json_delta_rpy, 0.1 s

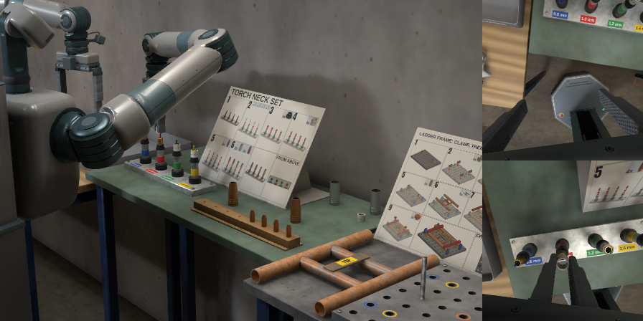R 596 2 154, 0 0 -100, -56 -83 0, 20. L 384 121 241, 0 0 -100, 0 -100 0, 128. Base. Camera -1234 -1517 757, 80 53 -29, 55 -83 -1

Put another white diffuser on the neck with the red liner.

{"right": {"position": {"x": -0.1, "y": 0.4, "z": -8.5}, "grip": 0.13}}
